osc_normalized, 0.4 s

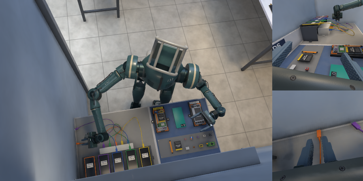R 583 -489 911, 21 -74 -64, -96 -28 1, 20. L 349 320 1000, 55 -83 -7, -80 -50 -35, 110. Base. Camera 690 -162 2515, -33 0 -94, -13 99 5

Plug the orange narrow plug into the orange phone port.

[0.010, -0.032, -0.067, -0.001, 0.002, -0.089, 0.63, 0.000, 0.000, 0.000, 0.000, 0.000, 0.000, -1.00, 0.000, 0.000, 0.000]
